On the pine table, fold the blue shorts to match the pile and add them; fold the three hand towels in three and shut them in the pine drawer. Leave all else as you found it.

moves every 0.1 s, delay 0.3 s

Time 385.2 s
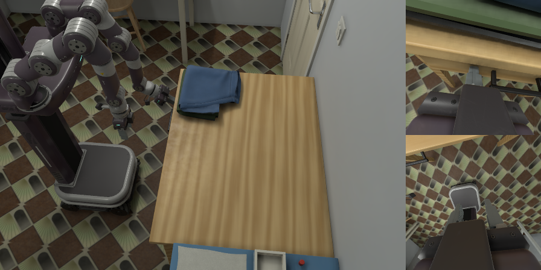C555 R415800461500600500491500400052e402674462 L463854544581558492490500400000e403752550

L466487503501499503518
L463483503501500506500
L464481503501500509512
L467477503501500511500
L469474503501500511512
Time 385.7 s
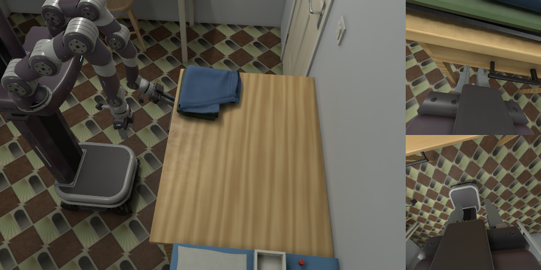C555 R415800461500600500491500400052e402674462 L452850545578562493491500400020e402743550

L470472503501500511500
L472471503501500511511
L474469503501500511500
L476469503501500511505
L481474502501500509500
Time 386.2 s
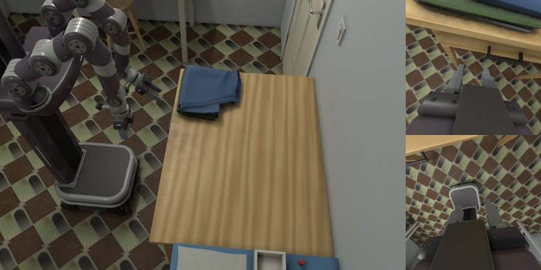C555 R415800461500600500491500400052e402674462 L436836547565576494491500400055e402722549

L487482501500500506500
L493491501500500503500
hold
L499499500
hold
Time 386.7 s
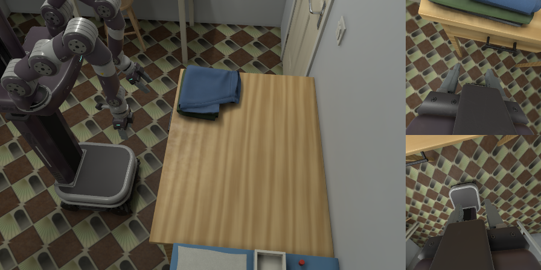C555 R415800461500600500491500400052e402674462 L426824548554584495491500400060e400706550

hold
hold
hold
hold
hold
